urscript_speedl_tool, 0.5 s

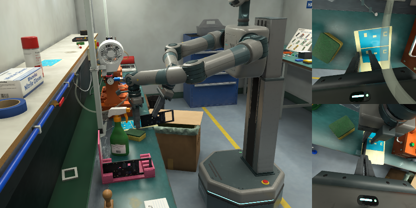R -27 559 1425, -43 90 2, -24 -14 96, 5. L -126 618 1421, 2 100 -2, -32 2 95, 35. Base. Camera 632, -1 33 94, 100 3 0

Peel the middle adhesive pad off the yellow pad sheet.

speedl(in_tool([0.000, 0.000, 0.000, 0.00, 0.00, 0.00]), a=5) # right
rq_move(255) # right
speedl(in_tool([0.000, 0.000, 0.000, 0.00, 0.00, 0.00]), a=5) # left
rq_move(185) # left
set_base([0.000, 0.000, 0.000])
